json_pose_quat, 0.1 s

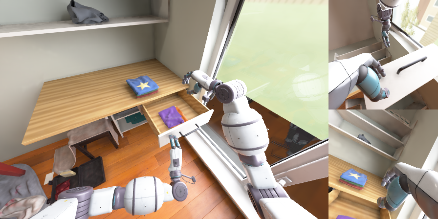R 772 -137 981, 49 35 -80, 75 28 59, 40, tips 21 28 153, 30 89 154, 6 88 154. L 568 -56 702, 93 13 -34, -34 -4 -94, 41, tips 21 -27 153, 30 -88 154, 6 -89 154. Base. Head 0 46. Camera 228 0 1353, 69 0 -72, 0 -100 0
{"right": {"position": [0.772, -0.137, 0.981], "rotation": [0.117, 0.520, 0.792, 0.297], "gripper": 0.040, "thumb": [0.021, 0.028, 0.153], "index": [0.030, 0.089, 0.154], "middle": [0.006, 0.088, 0.154]}, "left": {"position": [0.568, -0.056, 0.702], "rotation": [0.434, -0.617, 0.538, -0.375], "gripper": 0.041, "thumb": [0.021, -0.027, 0.153], "index": [0.030, -0.088, 0.154], "middle": [0.006, -0.089, 0.154]}, "base": [0.000, 0.000, 0.000], "head": [0.000, 0.804]}

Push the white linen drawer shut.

{"right": {"gripper": 0.041, "thumb": [0.021, 0.027, 0.153], "index": [0.029, 0.089, 0.154]}, "left": {"position": [0.578, -0.051, 0.702], "gripper": 0.040, "index": [0.030, -0.088, 0.155]}, "head": [0.001, 0.804]}
